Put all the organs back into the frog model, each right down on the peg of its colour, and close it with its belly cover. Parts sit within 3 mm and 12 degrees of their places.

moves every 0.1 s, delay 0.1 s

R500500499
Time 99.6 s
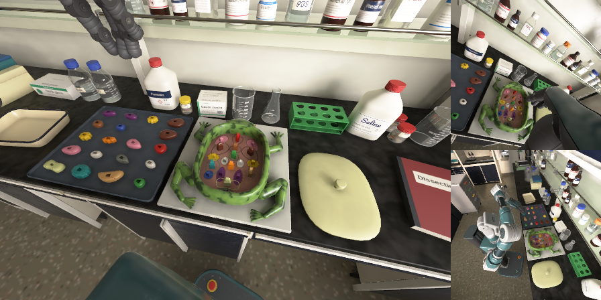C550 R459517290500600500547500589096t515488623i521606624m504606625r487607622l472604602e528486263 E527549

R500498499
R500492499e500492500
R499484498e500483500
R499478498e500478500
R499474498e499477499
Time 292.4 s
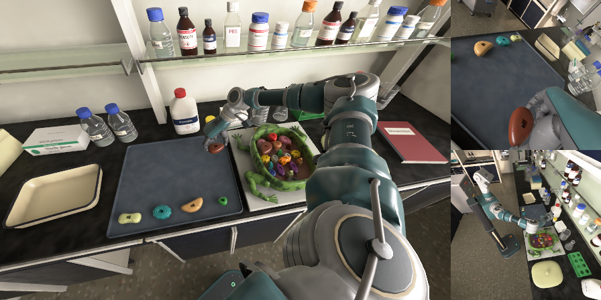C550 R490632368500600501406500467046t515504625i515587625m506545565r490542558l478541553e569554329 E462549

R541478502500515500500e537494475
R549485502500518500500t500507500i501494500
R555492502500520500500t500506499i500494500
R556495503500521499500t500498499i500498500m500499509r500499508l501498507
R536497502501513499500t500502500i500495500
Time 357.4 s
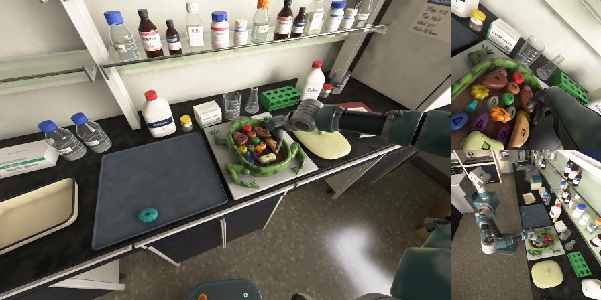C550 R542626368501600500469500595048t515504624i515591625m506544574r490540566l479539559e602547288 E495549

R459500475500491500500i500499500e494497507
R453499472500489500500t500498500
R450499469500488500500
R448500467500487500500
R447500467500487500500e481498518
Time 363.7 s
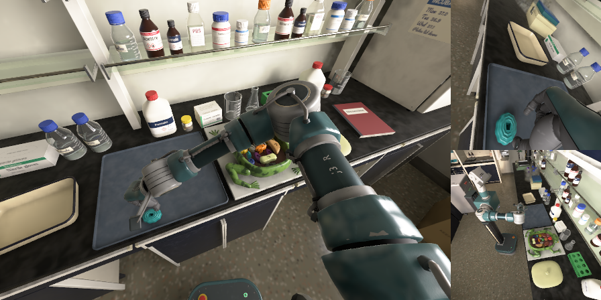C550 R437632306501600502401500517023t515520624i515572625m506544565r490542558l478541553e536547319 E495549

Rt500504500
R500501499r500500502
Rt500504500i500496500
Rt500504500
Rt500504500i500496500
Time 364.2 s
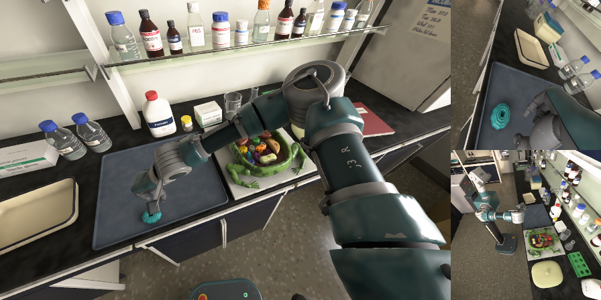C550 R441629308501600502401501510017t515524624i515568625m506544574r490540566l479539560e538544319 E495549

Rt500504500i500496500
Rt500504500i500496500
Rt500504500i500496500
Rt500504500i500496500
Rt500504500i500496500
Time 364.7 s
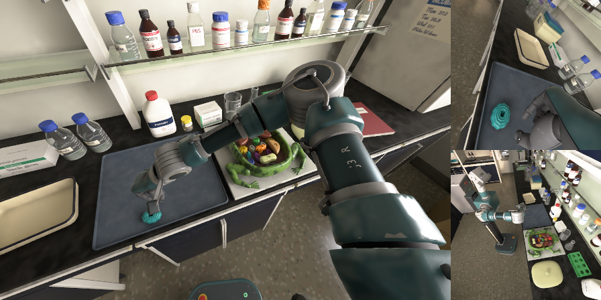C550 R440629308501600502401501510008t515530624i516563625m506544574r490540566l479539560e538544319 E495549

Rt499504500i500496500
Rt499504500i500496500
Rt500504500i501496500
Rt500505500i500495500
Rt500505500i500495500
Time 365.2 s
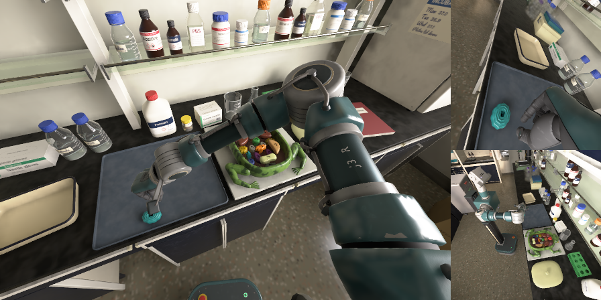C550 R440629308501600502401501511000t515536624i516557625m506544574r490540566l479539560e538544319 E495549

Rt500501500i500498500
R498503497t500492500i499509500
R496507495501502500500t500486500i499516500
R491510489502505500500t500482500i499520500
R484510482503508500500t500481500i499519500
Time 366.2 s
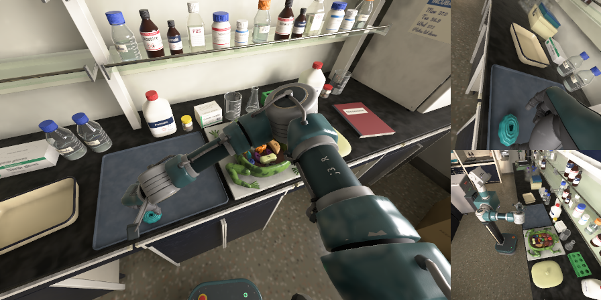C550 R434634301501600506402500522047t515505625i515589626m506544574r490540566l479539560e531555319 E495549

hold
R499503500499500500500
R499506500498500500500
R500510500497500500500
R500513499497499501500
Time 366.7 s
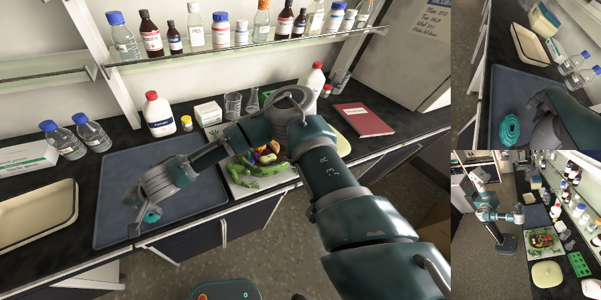C550 R434636301501600503402500522048t515503625i515590626m506544574r490540566l479539560e531557319 E495549

R500517499
R500519499500500500500e498513499
R500518499e497510499
R499514499t500502500i500499500
R500509499t500504500i500497500
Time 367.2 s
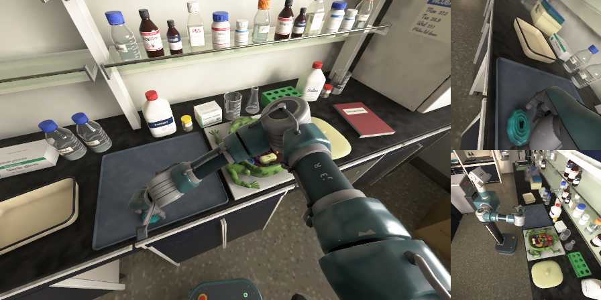C550 R434645301500600501402500521048t515504625i515590626m506544574r490540566l479539560e530563319 E495549

R500504499
Rt500501500i500499500
Rt500505500i500495500m500500498r500500498l500500498
Rt500503500i500497500m500499500r500500501l500501500
Rt500503500i500497500m500500501r500500501l500500501
Rt500503500i500496500m500500501l500500501
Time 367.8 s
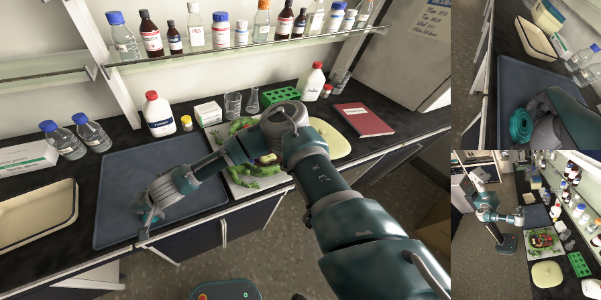C550 R434646301500600502402500521038t515510625i515583626m506544574r490540566l479539560e530564318 E495549

Rt500503500
Rt500503500
Rt500502500r500500499
Rt500505500i500494500m500500497r500500497l501500497
hold
Rt501506499m500500497r500500497
Rt501507499i501494499m500500497r500500497l500500498
Rm500500497l500500498
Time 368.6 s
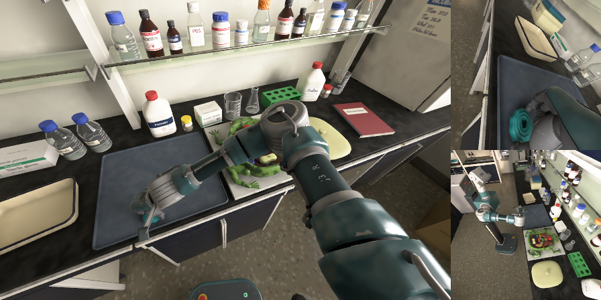C550 R434646301500600502402500521036t515511624i515581626m506544571r490540563l479539557e530564318 E495549

Rm500500497r500500497l500500498
hold
Rm500500497r500501498l500501498
R500497499
R500493499
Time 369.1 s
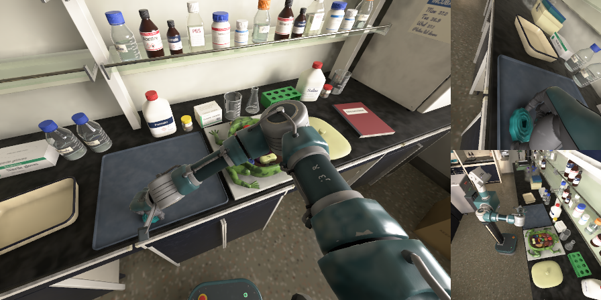C550 R434646301500600501402500521036t515511624i515581625m506544566r490541559l478540554e531564318 E495549

R499487499r500501499l500501499
R500482500
R504477503500497500500
R509474506500494500500
R517473511500490500500
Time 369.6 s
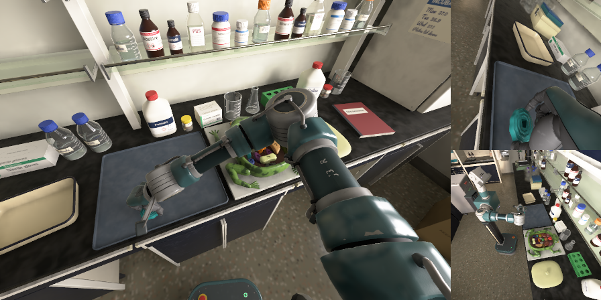C550 R436636303500600502401500517036t515511624i515581625m506544566r490542558l478541553e534554319 E495549

R524474515500486499500e527467499
R527480518500483500500e528473497
R528488519500483500500e528486497
R527492521500483500500e533512498
R530495522500480500500e543539498
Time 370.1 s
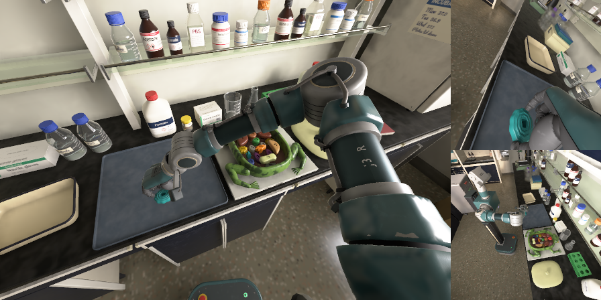C550 R450627313500600502401500487036t515511624i515582625m506544566r490542558l478541553e549546318 E495549

R536497524500477500500e540546494
R541498527500475499500e531535492
R543498530500472499500e520524493
R545499532500470499500e512514495
R547501533500469499500e503509498
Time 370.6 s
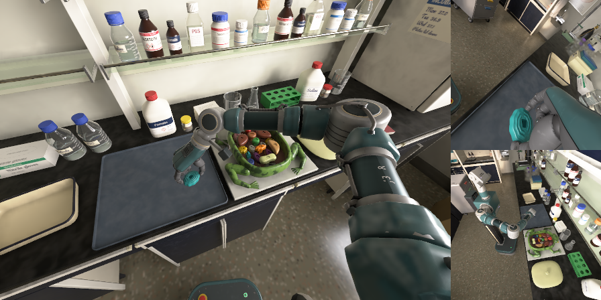C550 R473625329500600501418500443036t515511624i515582625m506544566r490542558l478541553e565561314 E495549

R547500534501470499500e497503501
R547500534501470498500
R547500533501469498500
R547500533501469498500e481495507
R546501532501471498500e480492507
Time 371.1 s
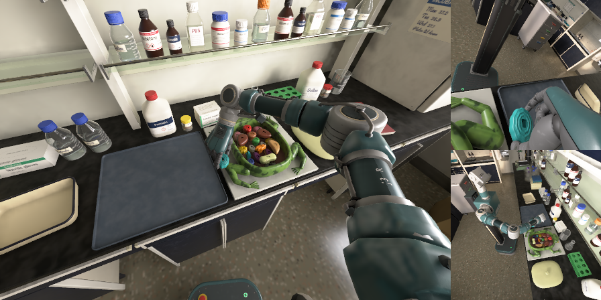C550 R500626347499600500461500408036t515511624i515581625m506544566r490542558l478541553e561562315 E495549

R542501531501473498500e478495506
R537502527501476497500e477497505
R531502522502479497500
R523504516502484498500
R516505511501489498500
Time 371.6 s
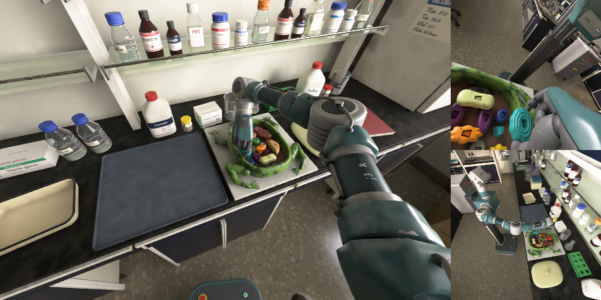C550 R519628361500600501501501400036t515511624i515581625m506544566r490542558l478541553e553561317 E495549

R509506507501493498500
R502508502
R499508499
R499507498
hold
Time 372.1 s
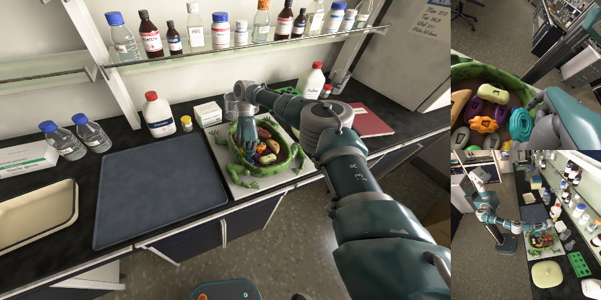C550 R521632363501600501507501400036t515511624i515581625m506544566r490542558l478541553e550563317 E495549

R499501499
hold
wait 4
R499498498
hold
hold
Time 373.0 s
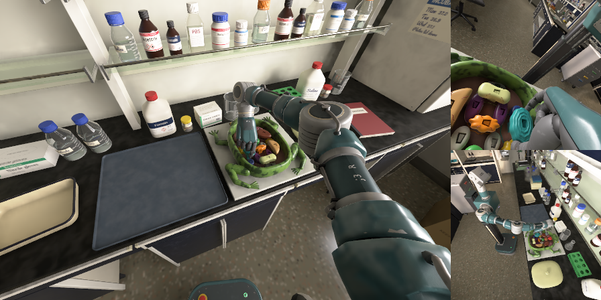C550 R521632363501600502507502400036t515511624i515581625m506544566r490542558l478541553e550563317 E495549

hold
R500502498500502500500
R499505497500504500500
R499505498
R499504498
R499504498
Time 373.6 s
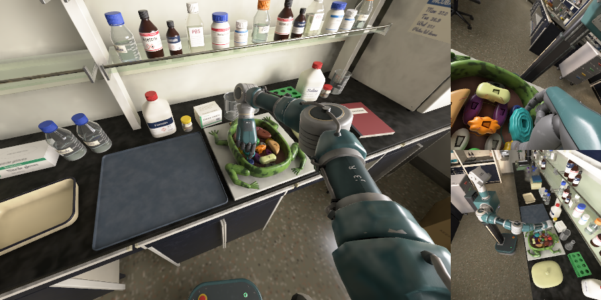C550 R521634363501600502504502400036t515511624i515581625m506544566r490542558l478541553e550565317 E495549

R499505498
R499505498
R499504498
R499504499
R499503499
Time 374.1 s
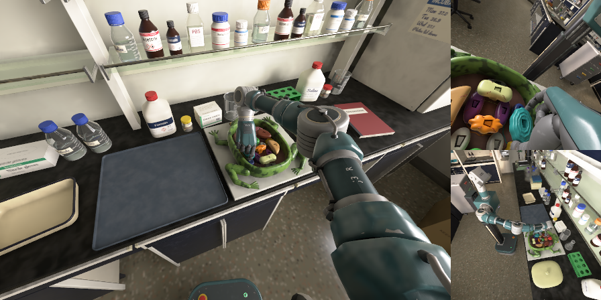C550 R521637362501600501504501400036t515511624i515581625m506544566r490542558l478541553e549567317 E495549

hold
R500500498
hold
hold
Rt500505500i500495500
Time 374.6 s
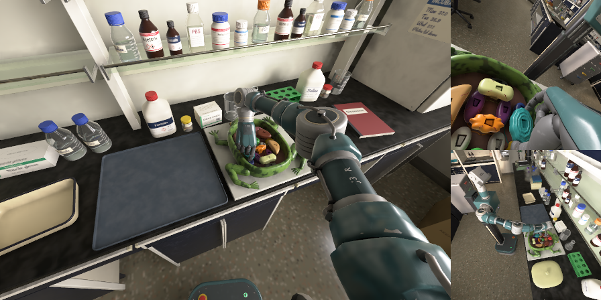C550 R521638363501600502504501400037t515511624i515582625m506544566r490542558l478541553e549567317 E495549

Rt500502500i500498500
Rt500499500i500501500
Rt500499500i500501500
Rt500498500i500502500
Rt500498500i500503500
Rt500496500i500505500m500500501r500500501l500500501
Rm500500505r500500502
Rm500500506l501497503
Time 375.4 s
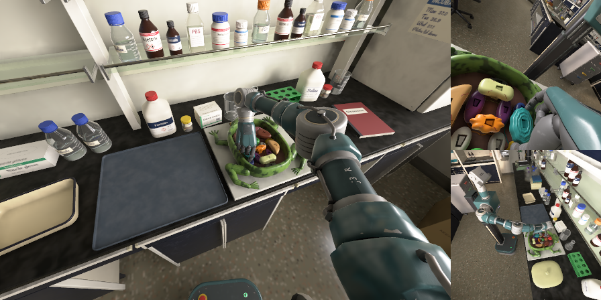C550 R521638363501600502504501400043t515507624i515587625m506544566r490542559l478541553e549567317 E495549

Rm500500506r500500502l501498504
R499498499m500500504r500500502
R499495499r500500502
R499490500r500500502l500500502
R499483499m500500501r500500502
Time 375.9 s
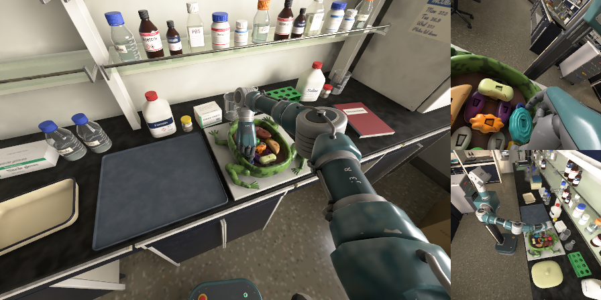C550 R521637363501600502504501400045t515505624i515588625m506543574r490542562l479539557e549566317 E495549

R499478499r500500502l500500502
R500477498e503486501
R500480498t500503500i500497500r500499502
R502488500500504500500t500506500i500494500
R506496501500508500500
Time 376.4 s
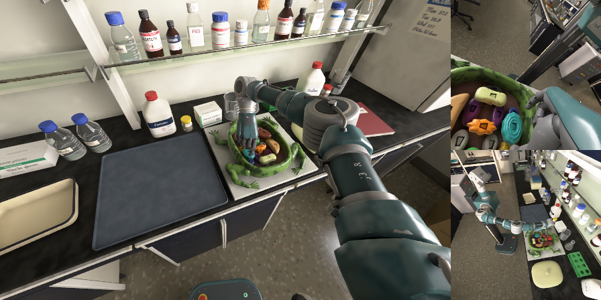C550 R521626363501600502503502400043t515507624i515586625m506543574r490541565l478539559e552560318 E495549

R512499503500514500500t500505500i500495500
R517499505500520500500i500497500
R523500507500526500500t500506500i500494500m500500497r500500498l501501498
R527500509500531501500t500499500i500499500m499500500r500500501l501500500
R530499511500535501500t500500501i500501500m500500501
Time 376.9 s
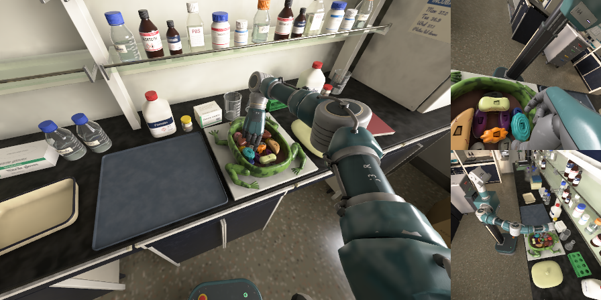C550 R530626367502600501467502406031t515514624i515578625m506544573r490541565l479539558e560562315 E495549

R532499511500537501500t500499500e524502492
R533499511500538500500e526499491
R534498511500539500500
R533498511501539501500
R533499511501538501500
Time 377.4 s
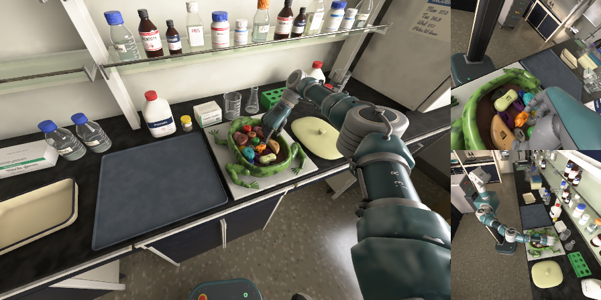C550 R549626374501600500413501451033t515514624i515580625m506543575r490541566l479539559e576562309 E495549

R533499511500538500500
R533499511500538500500e528499481
R533499511501539500500e529497480
R533498511501539500500e527497479
R533499511501538500500e523497480
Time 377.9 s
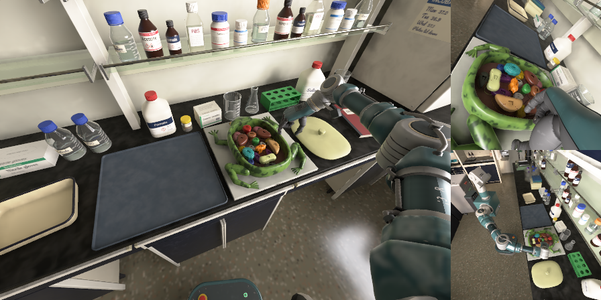C550 R567626381501600500402501522033t515513624i515580625m506543575r490541566l479539559e593562298 E495549

R532499512501538500500e519497482
R532499512500539500500e515495485
R532499512500539500500e511493489
R533499511501539500500e510492490
R533499511501539500500e506491494
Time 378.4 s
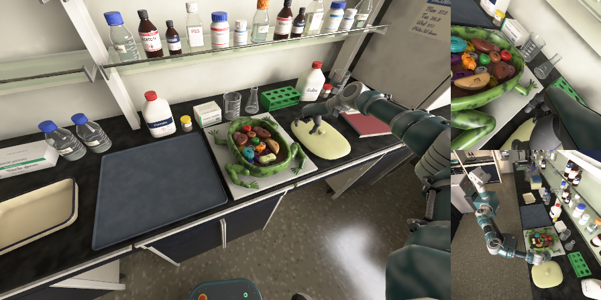C550 R586626388501600499442501582033t515513624i515580625m506543575r490541566l479539559e601558290 E495549

R533500511500539500500e500490501
R531501512500538500500
R529504511500536499500
R527505510500533499500
R523506509500529499500
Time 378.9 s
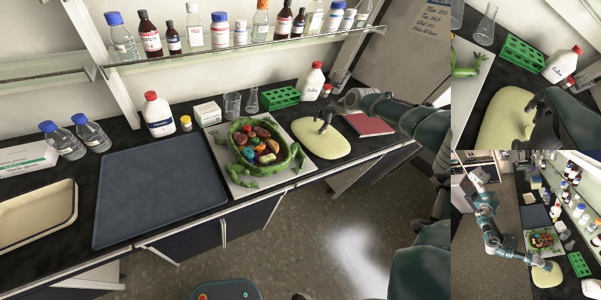C550 R604627395501600499509500600033t515513624i515580625m506543575r490541566l479539559e599553292 E495549

R518509507500523499500
R512508504500516499500
R508506501500511499500
R503504499
R499502498500502500500
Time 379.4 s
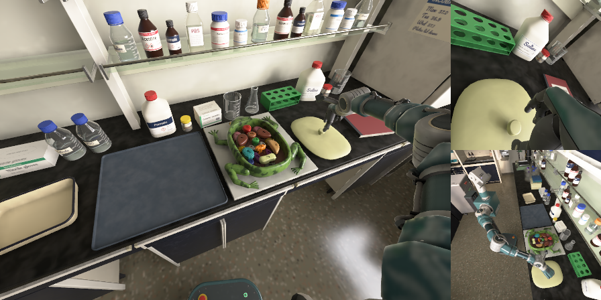C550 R612631398501600500541500591033t515513624i515580625m506543575r490541566l479539559e593554297 E495549

R499500498
hold
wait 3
R498499498
R498499497
R498499497
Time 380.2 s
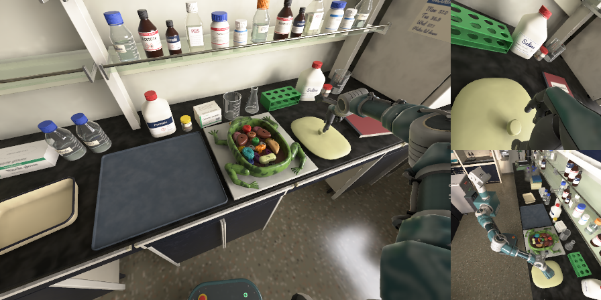C550 R612632398501600499542500591033t515513624i515580625m506543575r490541566l479539559e593555297 E495549

hold
hold
R499503499t500505500i500495500
R499508499500500499500m500500499r500500499
R499512499t500502500i500499500
R498513499t500502500i500498500
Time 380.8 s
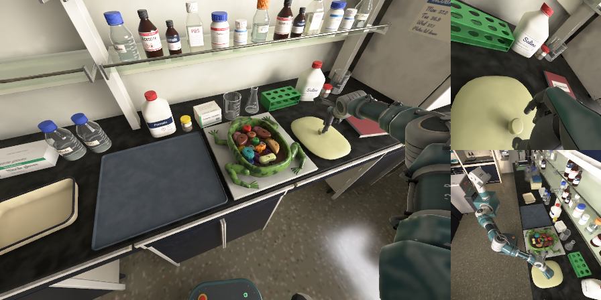C550 R612636398502600499542500591027t515517624i515576625m506544574r490541566l479539559e592557298 E495549

R498511498t501508499i501491499m500500499r500500499l500500499
R498508498t500502500i500498500m500500501r499500500l499500500
R499504497500500500500t500499500r500500501
Rr500500501l500500501
hold
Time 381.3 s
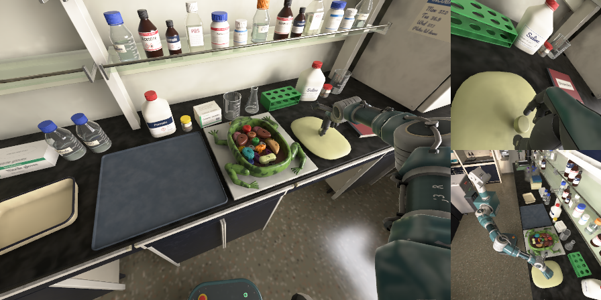C550 R612640398502600499542500591025t515519624i515574625m506543575r490540566l478539560e591560299 E495549

Rt500502500i500497500
Rt500505500i500495500
hold
Rt500504500i500495500
Rt500504500i500495500
Ri500495500
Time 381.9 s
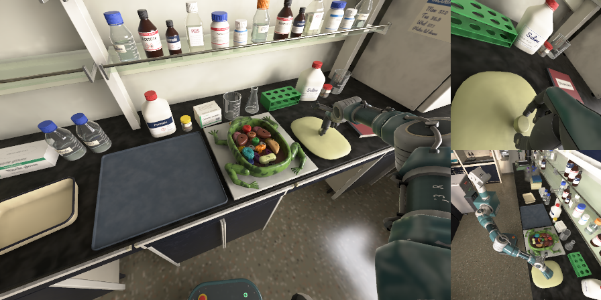C550 R612640398502600499542500591015t515525624i515568626m506544575r490540566l479539560e591560299 E495549

Rt500503500i499500500
Rt500504500i500501500
Rt500502500i500495499m500500499
Rt500508498i501488497m500500497r500500498l500500498
Rt501514496i502482495r500500497l501500497
Rt501516495i503483495m500500497
Rt502517495i503483495m500500497r500500497l501501497
Rm500500497r500500497
Rt501517495m500500497r500500497l500500498
